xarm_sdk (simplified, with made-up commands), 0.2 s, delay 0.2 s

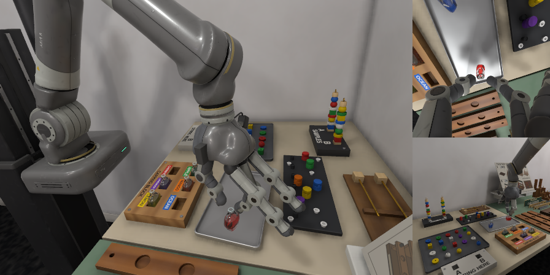R 559 -171 77, 5 -3 -100, 88 -46 6, 22, tips 0 -24 175, 30 125 157, 0 21 178, -30 125 156. Base. Camera 606 -521 391, -20 88 -43, 98 17 -11
arm.set_servo_cartesian([558.7, -170.7, 77.3, 176.5, 0.0, 62.3])
arm.set_gripper_position(121)
arm.move_thumb(0.0, -23.6, 175.3)
arm.move_index(30.3, 125.2, 156.5)
arm.move_middle(0.0, 21.4, 177.8)
arm.move_ring(-30.3, 125.2, 156.5)
base.move(0.0, 0.0, 0.0)

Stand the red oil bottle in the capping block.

arm.set_servo_cartesian([558.3, -171.7, 58.0, 176.5, 0.1, 62.1])
arm.set_gripper_position(122)
arm.move_thumb(0.0, -23.7, 175.3)
arm.move_index(30.3, 125.1, 156.4)
arm.move_middle(0.0, 20.7, 177.7)
arm.move_ring(-30.3, 125.1, 156.6)
base.move(-0.1, 0.0, 0.0)
